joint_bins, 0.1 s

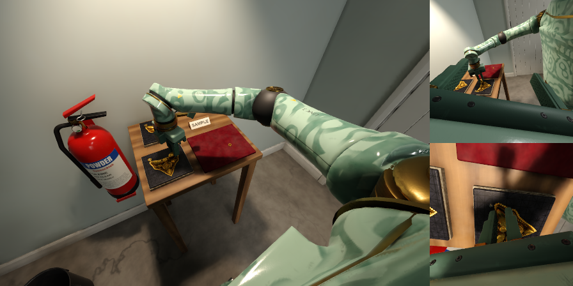R joints 85 26 -81 78 -139 108 94, 573 -145 845, 0 0 -100, -97 -23 0, 15. L joints 27 42 26 121 -80 109 -93, 358 256 1148, 2 -100 -7, -91 1 -41, 110. Torso joints 263. Camera 164 -45 1298, 57 -39 -72, -56 -83 0

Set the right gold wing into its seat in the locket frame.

127 127 128 126 128 126 128 23 128 128 128 128 128 128 128 255 128
